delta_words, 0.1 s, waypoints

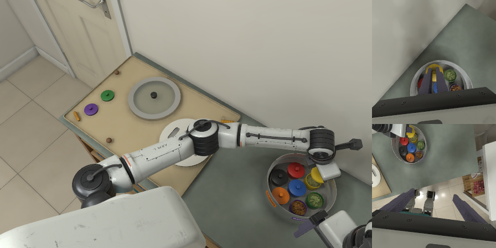R 261 653 63, 0 100 0, 46 0 -89, 128. L 423 883 358, 39 92 7, 18 -1 -98, 12. Base. Camera 1808, -2 85 53, 100 3 0

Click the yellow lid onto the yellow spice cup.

R right 1 L down 38 away 1 close 12 B500500500
